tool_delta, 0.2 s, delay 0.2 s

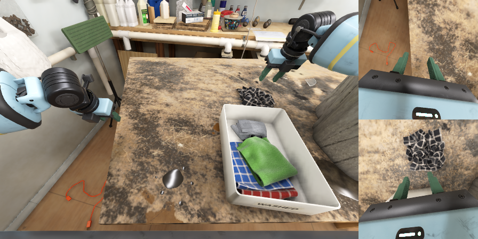R 382 302 523, 0 95 30, 100 3 -8, 47. L -263 371 354, 4 91 41, 100 0 -8, 50. Base. Head 0 47. Camera 482, 0 73 68, 100 0 0

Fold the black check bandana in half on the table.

R501498504499501533500 L500500500 E500501
